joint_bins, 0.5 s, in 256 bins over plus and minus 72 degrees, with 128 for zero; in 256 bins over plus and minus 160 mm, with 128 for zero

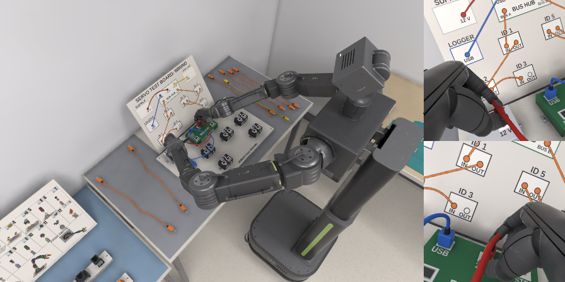R joints 63 -2 -95 48 28 -39 95, 640 102 849, 11 36 -93, 99 -11 7, 12, tips 13 22 104, 13 57 105, 5 36 62, -8 34 55, -18 33 50. L joints 75 56 -104 81 93 -16 30, 608 267 908, 4 -45 -89, -100 0 -5, 2, tips 13 -28 104, 14 -48 106, 5 -38 53, -9 -36 47, -18 -35 43. Torso joints 789. Base. Camera -21 725 2067, 37 -40 -84, -75 -66 -2

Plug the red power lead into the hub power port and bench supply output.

128 128 128 128 128 128 128 2 128 133 128 129 122 128 128 128 128 128 128 128 128 128 128 128 128 128 128 128 128 128 0 128 128 128 128 128 128 128 128 128 128 128 128 128 128 128 128 128 128 128
